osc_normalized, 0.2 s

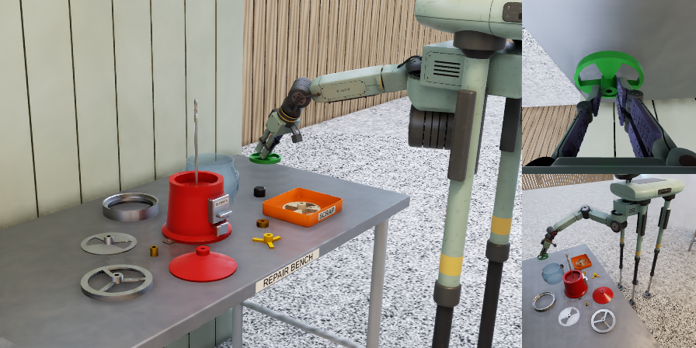R 887 -267 74, 57 -9 -82, 15 99 0, 22. Base. Camera -368 1381 645, 58 -75 -30, -79 -62 2

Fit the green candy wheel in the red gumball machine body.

[-0.074, 0.203, 0.216, 0.000, 0.000, 0.000, 0.98, 0.000, 0.000, 0.000]
